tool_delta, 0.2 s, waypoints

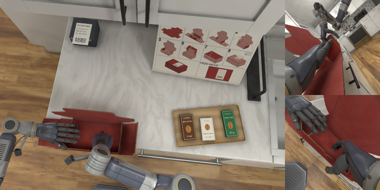R -167 1026 82, 0 97 -25, -11 25 96, 72, tips 15 8 124, 25 96 125, 7 94 127, -10 41 66, -21 39 59. L -324 1084 135, 67 74 -5, -73 67 14, 29, tips 56 -104 74, 27 -143 97, 4 -153 102, -18 -145 97, -39 -123 85. Base. Camera 1990, 0 95 30, 100 -1 0

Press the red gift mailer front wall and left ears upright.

R498481459500500500493t500500500i499491501m499494499r500500499l500500500 L501504507498502498498t497499501i501501501m500500500r500500501l499506506 B500500500
